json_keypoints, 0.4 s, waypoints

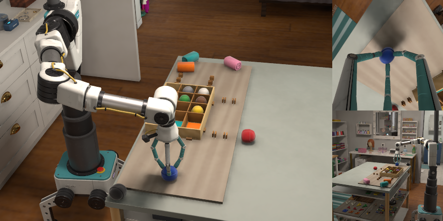R 508 -544 61, 0 0 -100, -8 100 0, 37, tips 0 -25 198, 21 13 199, -22 13 199. Base. Camera 668 -1788 1158, -11 82 -56, 99 10 -4
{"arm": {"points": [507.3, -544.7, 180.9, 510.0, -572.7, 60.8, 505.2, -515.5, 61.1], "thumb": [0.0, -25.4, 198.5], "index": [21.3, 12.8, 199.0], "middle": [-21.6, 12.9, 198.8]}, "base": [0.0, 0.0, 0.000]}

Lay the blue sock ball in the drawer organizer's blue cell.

{"arm": {"points": [506.5, -536.0, 233.9, 509.2, -556.5, 113.8, 504.6, -514.1, 114.0], "thumb": [0.0, -16.2, 195.7], "index": [8.2, 5.4, 194.7], "middle": [-9.4, 5.7, 194.8]}, "base": [-0.1, 0.0, 0.000]}
